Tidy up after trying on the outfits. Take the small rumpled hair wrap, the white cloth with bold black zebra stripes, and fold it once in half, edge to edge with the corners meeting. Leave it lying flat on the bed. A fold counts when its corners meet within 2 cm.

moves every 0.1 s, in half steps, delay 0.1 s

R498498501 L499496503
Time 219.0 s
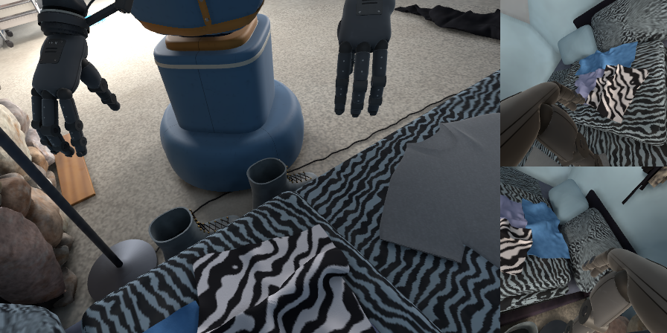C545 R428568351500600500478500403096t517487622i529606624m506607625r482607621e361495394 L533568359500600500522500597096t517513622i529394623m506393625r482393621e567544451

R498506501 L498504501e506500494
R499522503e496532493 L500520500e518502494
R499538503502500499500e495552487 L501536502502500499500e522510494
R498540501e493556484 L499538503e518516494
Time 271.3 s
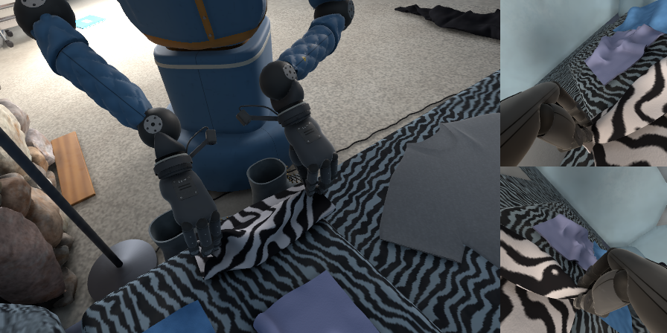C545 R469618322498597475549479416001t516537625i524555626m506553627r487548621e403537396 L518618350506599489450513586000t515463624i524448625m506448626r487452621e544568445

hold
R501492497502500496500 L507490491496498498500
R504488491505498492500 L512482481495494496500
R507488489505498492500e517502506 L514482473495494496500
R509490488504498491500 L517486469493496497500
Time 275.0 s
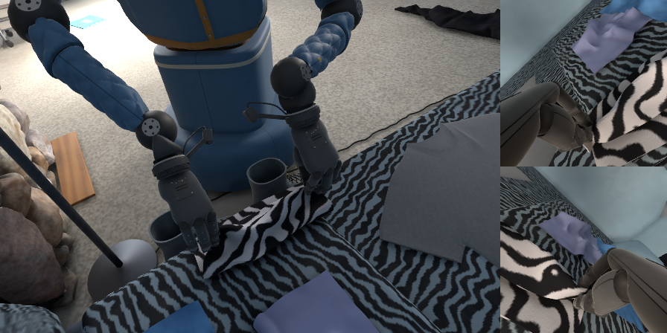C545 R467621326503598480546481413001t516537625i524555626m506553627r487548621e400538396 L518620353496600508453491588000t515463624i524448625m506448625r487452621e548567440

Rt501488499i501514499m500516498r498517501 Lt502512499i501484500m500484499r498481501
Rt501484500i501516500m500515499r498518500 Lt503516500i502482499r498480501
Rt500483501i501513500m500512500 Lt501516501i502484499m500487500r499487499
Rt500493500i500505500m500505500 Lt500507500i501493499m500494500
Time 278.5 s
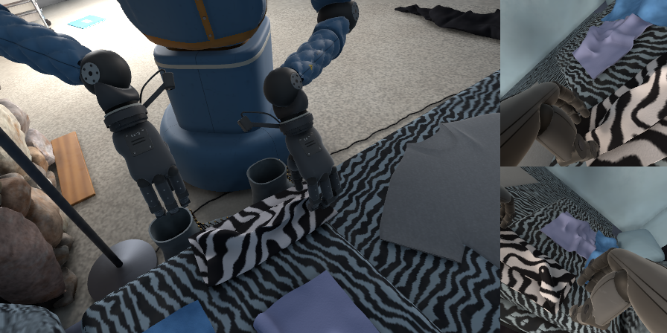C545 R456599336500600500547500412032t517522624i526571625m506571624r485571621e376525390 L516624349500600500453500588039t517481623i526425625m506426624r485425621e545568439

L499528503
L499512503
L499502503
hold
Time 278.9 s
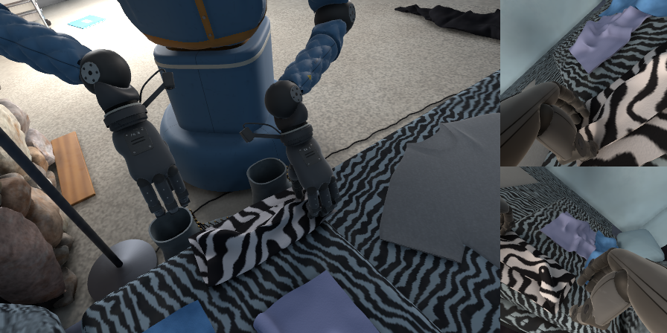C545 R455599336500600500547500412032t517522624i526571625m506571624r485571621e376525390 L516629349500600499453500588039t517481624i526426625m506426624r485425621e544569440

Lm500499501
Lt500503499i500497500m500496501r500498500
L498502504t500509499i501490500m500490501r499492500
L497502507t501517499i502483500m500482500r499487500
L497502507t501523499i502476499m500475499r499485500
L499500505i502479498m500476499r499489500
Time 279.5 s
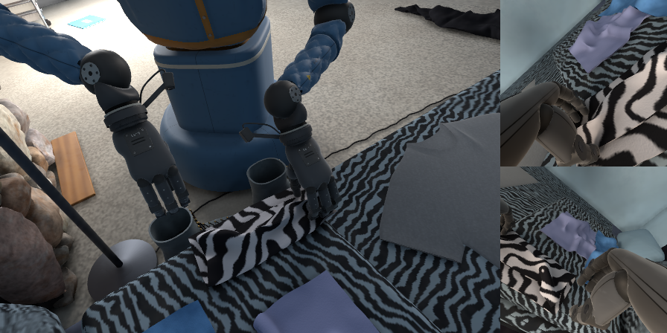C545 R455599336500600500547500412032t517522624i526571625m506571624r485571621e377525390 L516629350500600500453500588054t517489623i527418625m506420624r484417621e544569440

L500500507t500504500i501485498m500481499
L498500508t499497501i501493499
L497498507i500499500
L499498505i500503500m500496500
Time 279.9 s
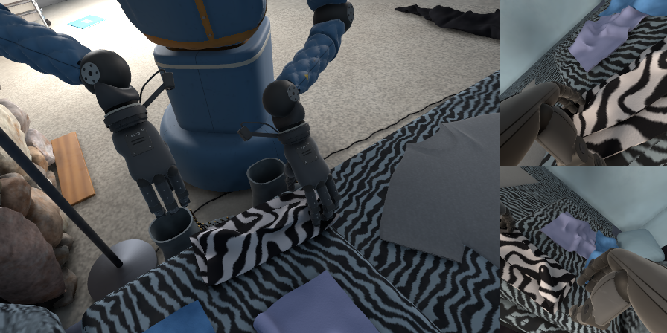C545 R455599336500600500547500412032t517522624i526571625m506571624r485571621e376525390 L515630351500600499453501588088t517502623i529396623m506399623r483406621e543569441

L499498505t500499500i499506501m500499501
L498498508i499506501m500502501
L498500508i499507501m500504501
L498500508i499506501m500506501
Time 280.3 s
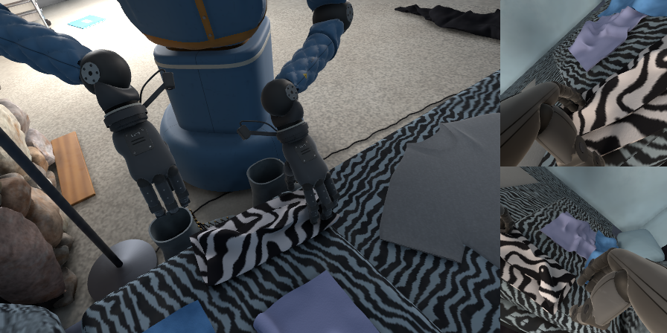C545 R456599336500600500547500412032t517522624i526571625m506571624r485571621e376525390 L515629352500600499453501588085t517500623i528401624m506396624r483406621e543569442

L496500509i499506501m500508501
L496500509m500509501
Li500504501m500509501
L499498505i500504501m500509501
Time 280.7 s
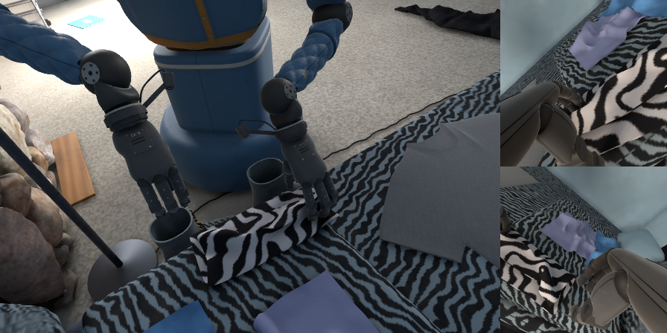C545 R456599336500600500547500412032t517522624i526571625m506571624r485571621e376525390 L514629353500600499453501588080t517500623i528406625m506402624r483406621e543569443

L499484505m500508500
L499466505m500507500
L499446503i500500499m500504500
L501436502i500498499m500498500e513496490
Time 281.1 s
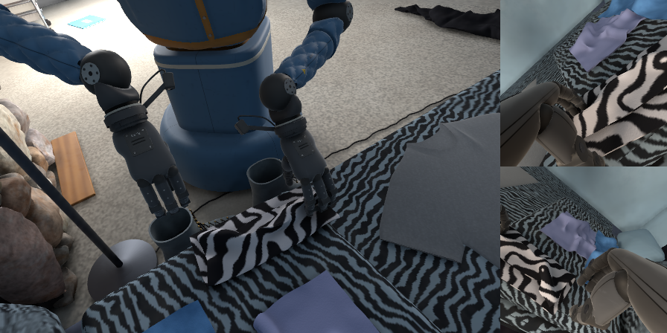C545 R456599336500600500547500412032t517522624i526571625m506571624r485571621e376525390 L514625354500600500453500588074t517500623i528409625m506410625r483406621e544569443

L501442502m500496500e513496487
L500454500i500498500
L500474500
L500490500
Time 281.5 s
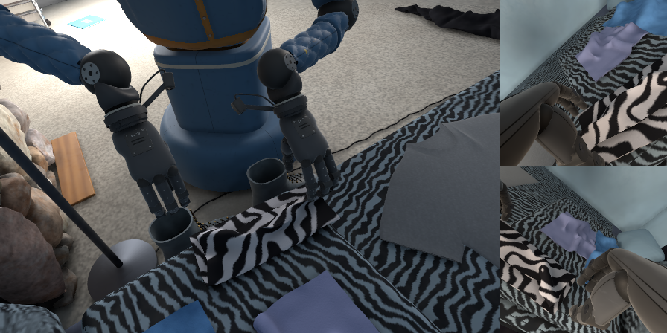C545 R456599336500600500547500412032t517522624i526571625m506571624r485571621e376525390 L514614354500600500453500588077t517500623i528407624m506407625r483406621e546568442

hold
hold
L501498497t500496500i500504500m500503500r500502500
L502502492499502498500t500491500i499509500m500508500r501508500
L505504488t500487500i499513500m500512500r501511500
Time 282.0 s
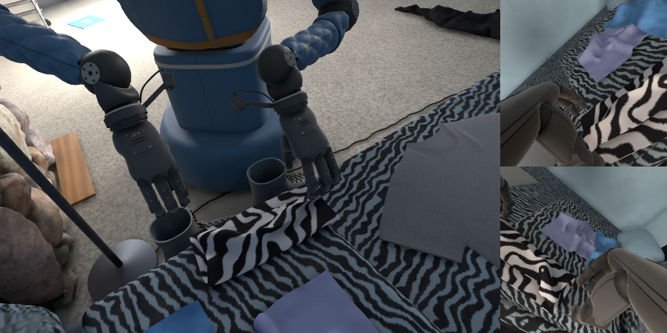C545 R456599336500600500547500412032t517522624i526571625m506571624r485571621e376525390 L514614353500600500453500588075t517499623i528408625m506407625r483407621e546568442

L505504488499502498500t500487500i499513500m500512500r501511500
L505506485498504501500t500489500i499512500m500512500r501512500
L505508485498504501500t500491500i500505500m500505500r501511500
L505510488t500498500i500504500m500505500r500505500
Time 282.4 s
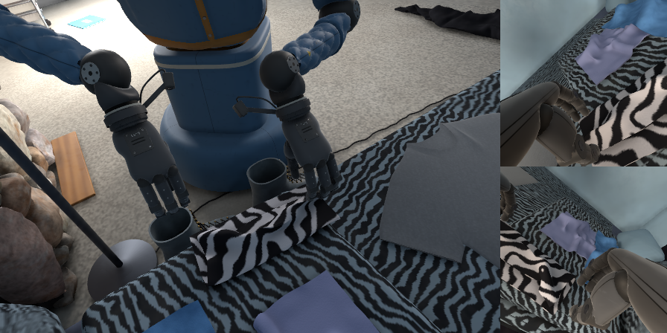C545 R456599336500600500547500412032t517522624i526571625m506571624r485571621e376525390 L515615350501600499455501589045t517484623i526424625m506422625r485421621e547568440

L505512488499502498500t500498500m500503500r500503500
L503514489497502499500m500501500
L504516491497502499500t501488498i499507499m500504499
L500518493t500499500i500501500m500501500
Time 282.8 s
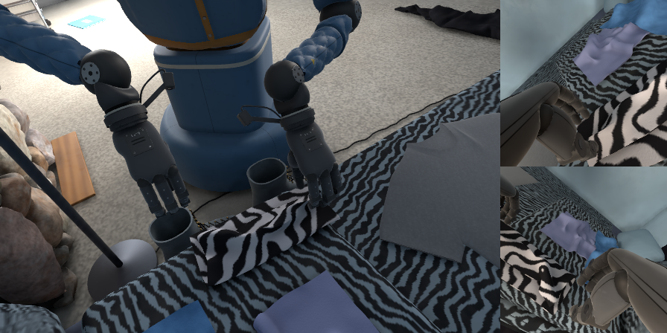C545 R456599336500600500547500412032t517522624i526571625m506571624r485571621e376525390 L517619347501600498457502590036t517480623i526428625m506427625r485427621e547568438

L500520496t501491498i500505499m500504499
L501522497t500504501i500497500m500499500
L502522499
L502520499500502500500
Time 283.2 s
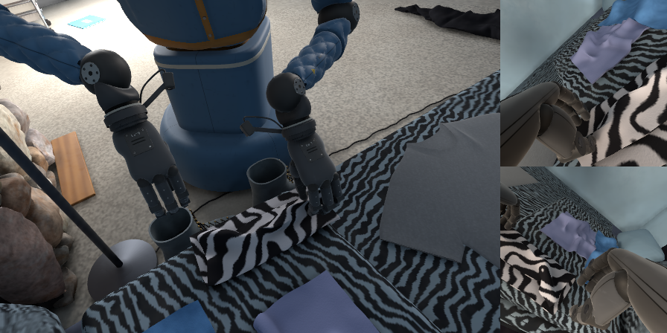C545 R456599336500600500547500412032t517522624i526571625m506571624r485571621e376525390 L517624346501600498457502590026t517473622i525432624m506430624r485427621e545568438

L500518500
L499516503
L499512503
L499506503
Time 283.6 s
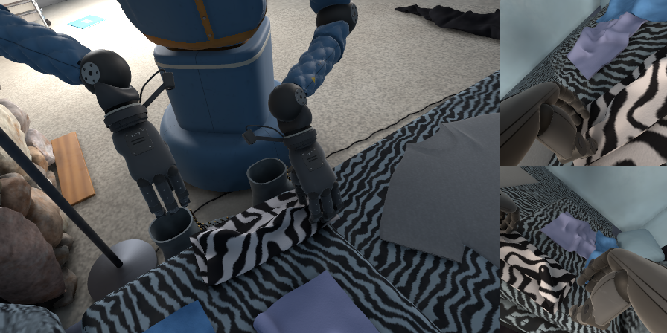C545 R456599336500600500547500412032t517522624i526571625m506571624r485571621e376525390 L517629345501600498458502591033t517478624i526428624m506428624r485427621e544569438

Lt500501500i500500501
hold
Li500499501m500500501
Lt500504500i500496500m500497501r500497500
L499504505t500511500i501489500m500490501r499492500
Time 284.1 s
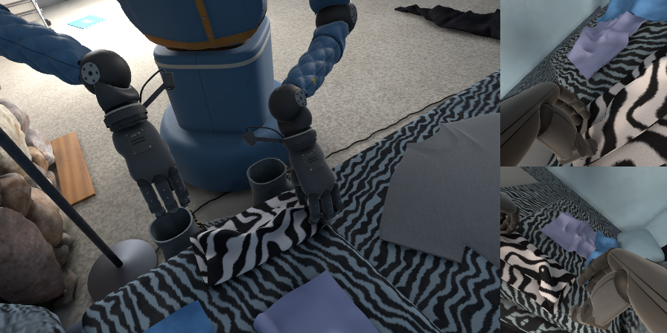C545 R455599336500600500547500412032t517522624i526571625m506571624r485571621e376525390 L517629345501600498458502591034t517479623i526428625m506428625r485427621e544569438

L498506508t500518500i502481499m500482500r499488500
L496506509t500526499i502477498m500476499r499486500
L496504509t500525499i502479498m500478499r499489500
L495504512t500522498i501491499m500485498
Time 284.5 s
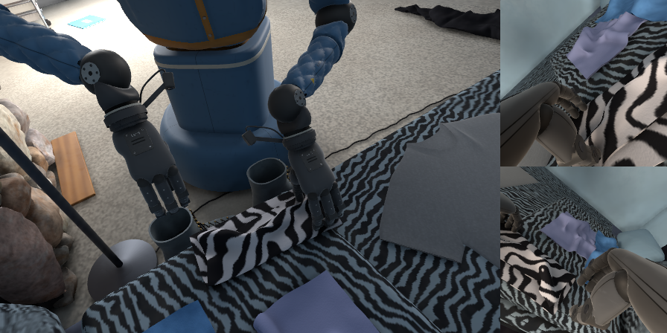C545 R456599336500600500547500412032t517522624i526571625m506571624r485571621e376525390 L517629346501600497458503591076t517496623i528404623m506404624r484411621e544569438

L495504515t500516498i500504501m500501500
L497504514t500510498i499508502m500507501e501498502
L495504512t500505498m500508501
L495502512t500502499
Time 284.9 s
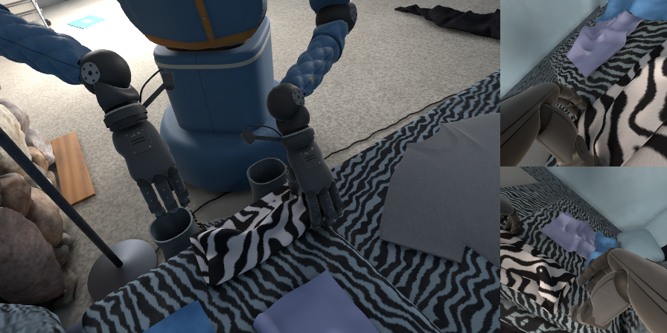C545 R455599336500600500547500412032t517522624i526571625m506571624r485571621e376525390 L516629347501600498458502591084t517506622i528407625m506405624r483409621e544569439

L495502512t500501500i500501500m500502500
L496502509t501500500m500501500
L496502509t500490502i500504500m500503500r500504500
L495502512t501478501i499510500m500506500r500505500
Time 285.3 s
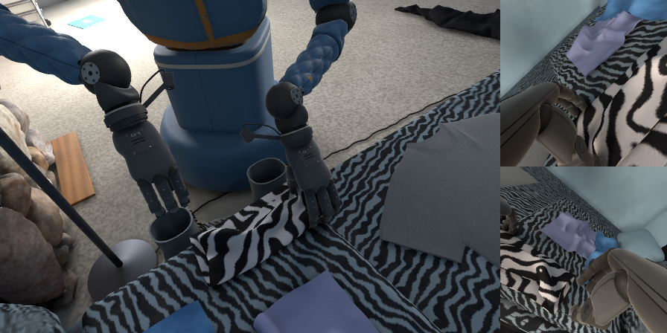C545 R456599336500600500547500412032t517522624i526571625m506571624r485571621e376525390 L516630348501600498458502591078t517503623i528409625m506408624r483409621e544569439

L497502511t501472500i499513500m500508500r500505500
Lt501480500i499508500r500504500
Lt501487499i500505499m500506499r501507500
Lt501492499i500503499m500506500r501509500
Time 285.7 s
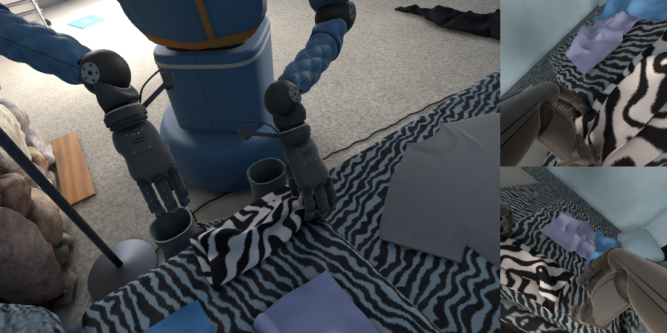C545 R455599336500600500547500412032t517522624i526571625m506571624r485571621e376525390 L515629350500600499458501591052t516487624i526421625m506417624r484417621e544569440

Lt501494499r501508500
Lt501495499i500501500m500503500r501506500
Lt501495500m500502500r500504499
Lt501495500
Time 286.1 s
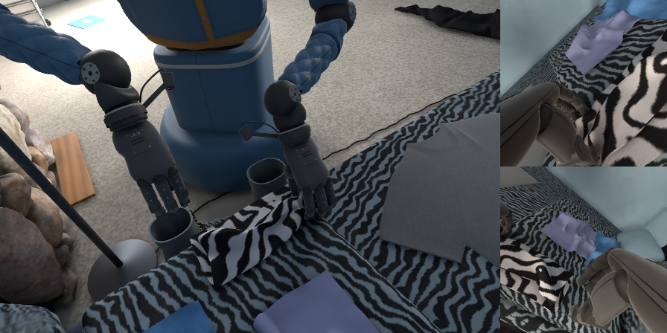C545 R455599336500600500547500412032t517522624i526571625m506571624r485571621e377525390 L515630350500600499458501591050t516488623i526423624m506422624r485425621e544569440

L501502502t501496500r500502500
hold
L503498501i500500501
L503484498t501497500i500498500m500499500r500497500
L503466498t500499500i500497500m500497500r499493500
L503450501t500501500i500497500m500496500r499492500
L502444503
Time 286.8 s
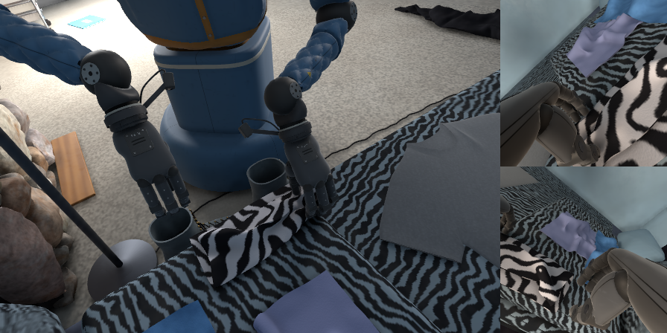C545 R456599336500600500547500412032t517522624i526571625m506571624r485571621e376525390 L515626349501600498458502591049t517487623i526421625m506422624r485424621e545568441

L502444511500500500500
L504448514503500501500e517492497
L503458512e515494494
L502470511503500501500e509496495
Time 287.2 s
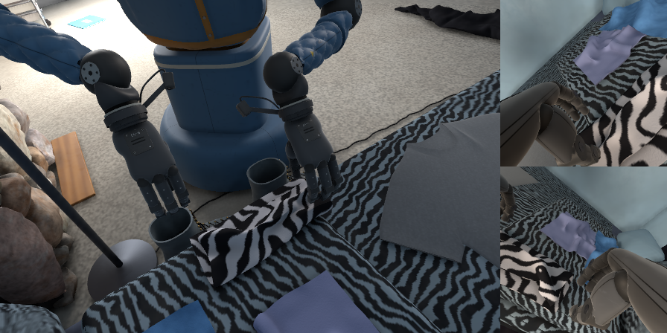C545 R456599336500600500547500412032t517522624i526571625m506571624r485571621e376525390 L516613351500600499458501591053t517488623i527419625m506419624r484419621e549566441

hold
hold
L500498500
hold
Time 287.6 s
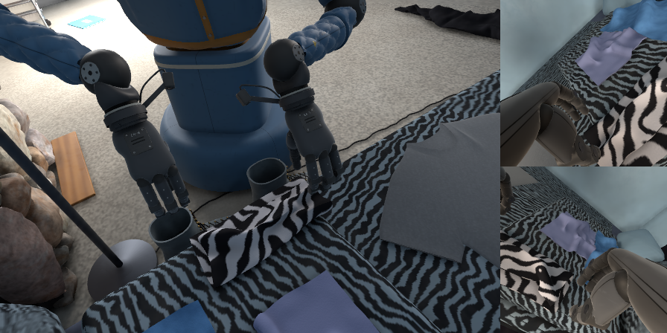C545 R455599336500600500547500412032t517522624i526571625m506571624r485571621e376525390 L516611352500600500458500591053t517488623i527419625m506419624r484419621e550566441

L497502502500498500500t500494500i500505500m500504500r500504500
L489518502499492498500r500505500
L483534503497488499500i500505499m500505500r500505500
L483546503498490501500i500502500m500501500
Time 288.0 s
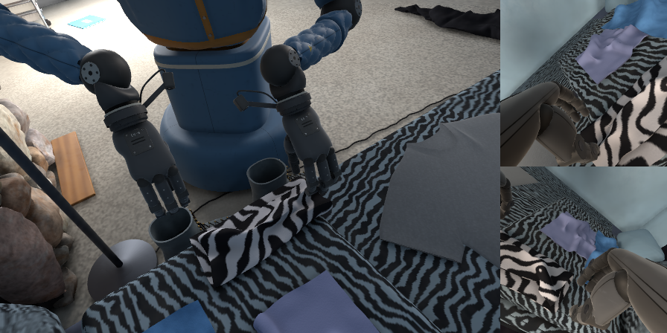C545 R456599336500600500547500412032t517522624i526571625m506571624r485571621e376525390 L515614352501600500454501589044t517483623i526423625m506422624r485422621e548567441

L488550503500492500500t501489499i500506499m500502500
L494548501t500501500i500499500m500499500
L498542501t500493500i500504500m500503500
L499530503t499504501i500498501m500501501
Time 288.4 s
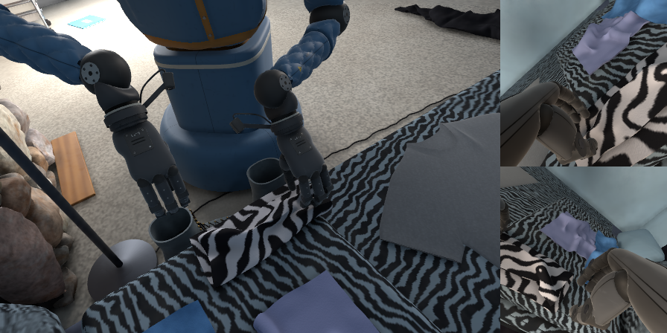C545 R456599336500600500547500412032t517522624i526571625m506571624r485571621e376525390 L513626353500600500450500586037t517479623i526426624m506424624r485424621e541570442

L501518502m500501500
hold
L499504503t500504500i500497500
Lt500505500
Li500496500m500499501
